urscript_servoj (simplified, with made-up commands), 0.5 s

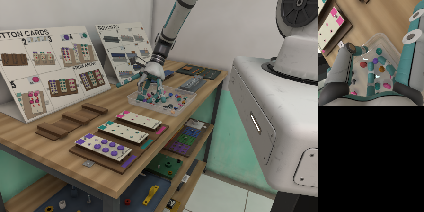R joints 62 67 69 27 67 37, 418 -458 29, 22 48 -85, -36 -77 -53, 37, tips 0 -25 146, 112 -37 130, 16 22 147, -16 22 147, -110 -36 132. Torso joints 780. Base. Camera 264 410 393, 9 -91 -41, -99 -13 8
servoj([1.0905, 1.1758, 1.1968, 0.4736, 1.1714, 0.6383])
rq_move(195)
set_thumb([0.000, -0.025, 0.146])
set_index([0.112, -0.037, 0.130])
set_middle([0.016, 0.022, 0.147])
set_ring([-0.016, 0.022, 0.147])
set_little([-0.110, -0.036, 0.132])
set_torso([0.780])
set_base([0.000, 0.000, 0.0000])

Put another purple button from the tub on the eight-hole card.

servoj([1.0918, 1.1782, 1.1963, 0.4735, 1.1700, 0.6367])
rq_move(217)
set_thumb([0.000, -0.019, 0.145])
set_index([0.109, -0.036, 0.132])
set_middle([0.012, 0.017, 0.145])
set_ring([-0.012, 0.016, 0.145])
set_little([-0.109, -0.036, 0.132])
